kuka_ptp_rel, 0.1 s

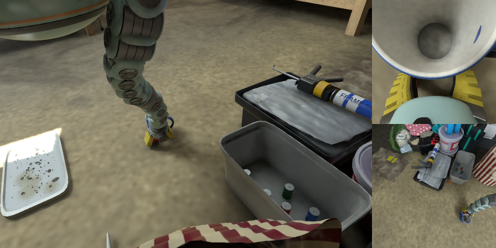R joints -45 -7 -17 12 -25 -10 107, 102 204 18, -20 28 -94, 79 61 1, 64. Torso joints 60. Camera 445 -448 658, -25 74 -62, 96 26 -8

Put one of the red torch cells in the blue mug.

GRIP(24.4)
